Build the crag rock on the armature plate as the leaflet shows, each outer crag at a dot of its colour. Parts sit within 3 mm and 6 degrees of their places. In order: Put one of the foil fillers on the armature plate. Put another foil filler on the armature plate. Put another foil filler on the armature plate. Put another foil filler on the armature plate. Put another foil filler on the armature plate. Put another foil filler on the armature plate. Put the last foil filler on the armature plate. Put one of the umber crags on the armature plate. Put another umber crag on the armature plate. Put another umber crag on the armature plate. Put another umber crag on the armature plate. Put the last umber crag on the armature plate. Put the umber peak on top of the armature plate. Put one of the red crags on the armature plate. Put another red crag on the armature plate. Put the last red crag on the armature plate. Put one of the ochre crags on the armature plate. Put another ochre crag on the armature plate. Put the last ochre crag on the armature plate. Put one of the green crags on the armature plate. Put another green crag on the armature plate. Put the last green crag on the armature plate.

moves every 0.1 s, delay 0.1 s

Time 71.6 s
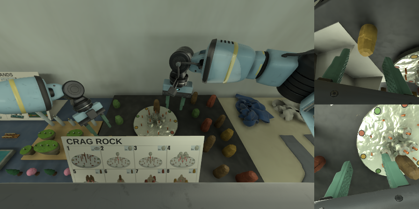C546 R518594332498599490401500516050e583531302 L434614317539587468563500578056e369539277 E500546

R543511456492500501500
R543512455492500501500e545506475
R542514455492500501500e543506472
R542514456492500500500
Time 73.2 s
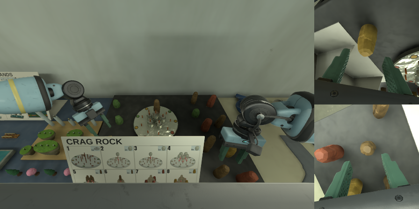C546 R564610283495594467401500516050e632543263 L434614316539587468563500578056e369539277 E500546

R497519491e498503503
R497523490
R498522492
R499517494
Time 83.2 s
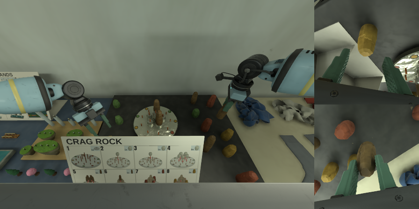C546 R577598340500600500544500590029e621530277 L434614316539587468563500578056e369539277 E500546

R445480504500523500500
R441489504500525501500
R440494505500526501500e462489525
R439500505500526501500e458491525
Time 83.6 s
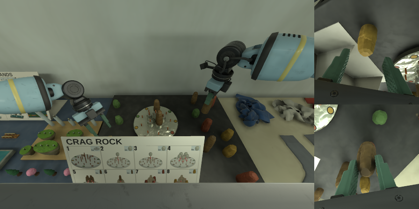C546 R554591342500600500572500569029e609524286 L434614316539587468563500578056e369539276 E500546

R439503504500525500500e456493523
R440508503500524500500
R441508504500523501500
R446509504500520501500
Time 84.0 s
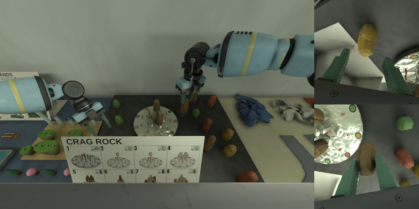C546 R524593344500600499594500534029e584522299 L434614316539587468563500578056e369539276 E500546

R453510503500516500500
R465510502501511500500
R476509502501507501500
R489506501
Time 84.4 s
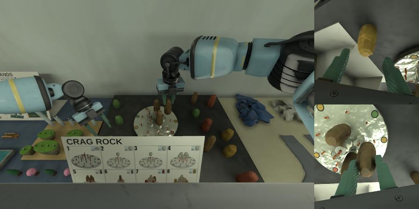C546 R508598345500600500599500516029e570525303 L434614317539587468563500578056e370539277 E500546

R497501500500501500500
hold
hold
R497501501
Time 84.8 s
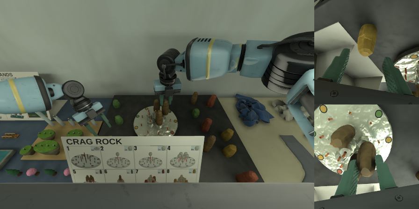C546 R507598345500600500599500516029e569525303 L434614317539587468563500578056e369539277 E500546

R493503503
R493503502
R496503501
R499503500
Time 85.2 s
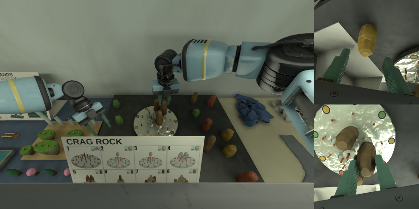C546 R505599346500600500599500516029e567526304 L434614316539587468563500578056e369539277 E500546

R500505500
R500507500
R500508500
R500505500
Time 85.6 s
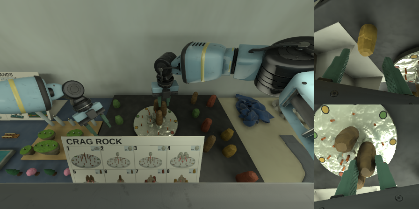C546 R504602346500600500599500516029e566527304 L434614317539587468563500578056e369539277 E500546

hold
hold
R500505500
R500509500
R500508500
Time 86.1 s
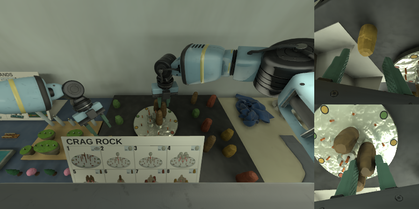C546 R504604346500600500599500516029e566529305 L434614317539587468563500578056e369539277 E500546

R500504500500500500510
R500502500500500500505
hold
hold
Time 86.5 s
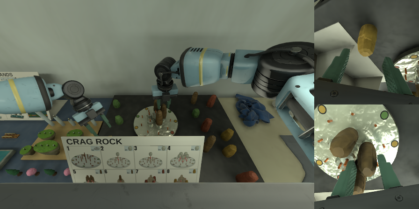C546 R504606346500600500599500516034e566530305 L434614317539587468563500578056e369539277 E500546

R500498500
R500486500
R502473501
R507470504502500500500
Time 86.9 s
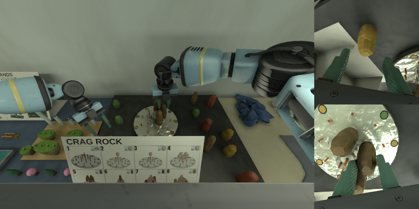C546 R504604346500600500599500516034e566529304 L434614316539587468563500578056e369539276 E500546

R515475510503500500516
R528484518504501501500e519489495
R540493527506501501500
R547502531508501501500
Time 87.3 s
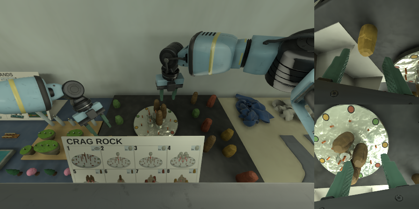C546 R514593352499600505599500515050e575523302 L434614316539587468563500578056e370539277 E500546

R549508533509502501500
R549513534509502501500
R549515534510502501500
R549518533510501501500
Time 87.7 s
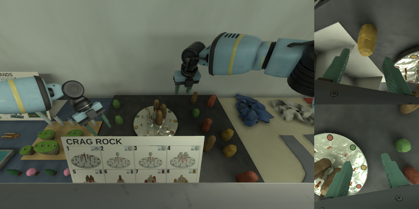C546 R534597366498598518599500513050e587527300 L434614316539587468563500578056e369539277 E500546

R547519532509501501500
R543520529508501501500
R537518526507501501500
R527515520505501500500
